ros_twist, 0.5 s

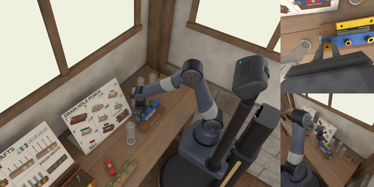R 453 174 104, 0 0 -100, 14 -99 0, 27. Base. Camera -73 888 1267, 41 -55 -73, -79 -61 2

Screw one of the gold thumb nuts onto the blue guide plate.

twist: {linear: {x: -0.001, y: 0.000, z: -0.005}, angular: {x: 0.00, y: 0.00, z: -0.80}}
gripper: {position: 0.000}
cmd_vel: {linear: {x: 0.000, y: 0.000}, angular: {z: 0.000}}
